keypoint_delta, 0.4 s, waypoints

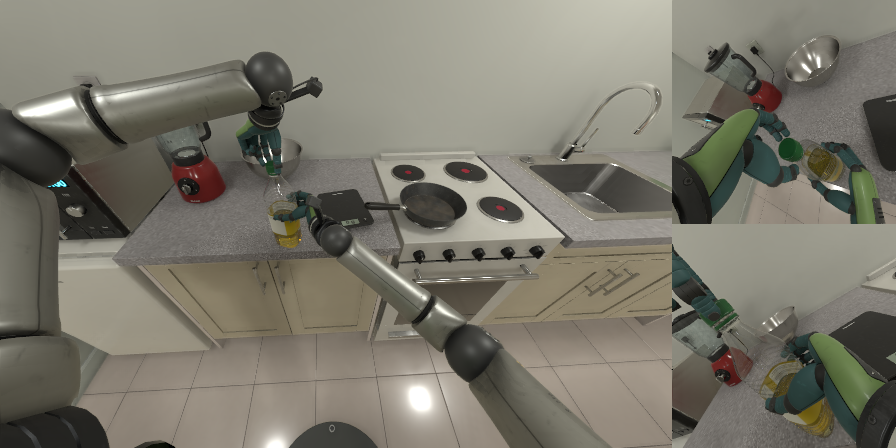R -147 406 508, -90 28 32, 31 -10 95, 66, tips 15 3 125, 21 85 125, 4 84 125, -13 81 122, -27 83 109. L -161 271 506, 1 100 0, 65 0 -76, 46, tips 15 -16 125, 24 -77 125, 6 -77 125, -10 -40 66, -21 -39 60. Camera 547, 0 68 73, 100 0 0

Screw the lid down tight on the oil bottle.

R500499501504499512495501485t502519500i500490500m500496500r499498501l500500500 L499500501494500507510500489t500493500i500508500m500506501r500500499l501500500
